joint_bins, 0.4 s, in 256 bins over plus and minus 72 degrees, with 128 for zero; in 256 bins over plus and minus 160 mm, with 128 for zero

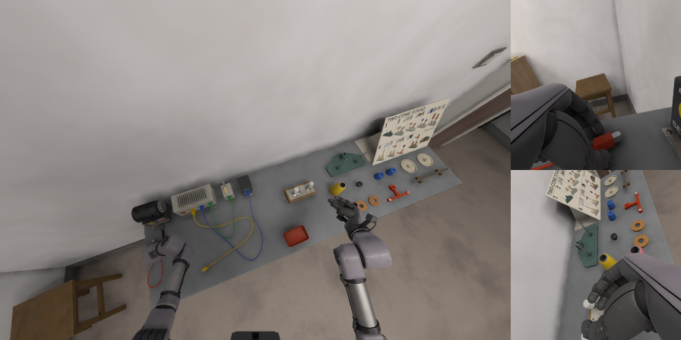R joints -30 15 133 0 -55 120, 391 -307 286, 73 53 -43, 28 -80 -53, 22, tips 15 28 124, 22 66 125, 5 65 125, -11 40 66, -27 38 59. L joints -16 10 72 -40 -74 151, 235 496 18, 24 31 -92, 56 -81 -13, 21, tips 14 -28 124, 22 -64 125, 5 -65 125, -11 -40 66, -27 -38 59. Torso joints 627. Base. Head 0 65. Camera 220 0 938, 42 0 -91, 0 -100 0

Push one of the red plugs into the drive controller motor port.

128 128 128 128 128 128 58 128 128 128 128 128 128 128 128 128 128 128 128 128 128 128 128 128 127 127 129 128 53 128 127 128 128 129 128 128 129 127 128 128 128 128 128 128 128 128 128 128 128 128
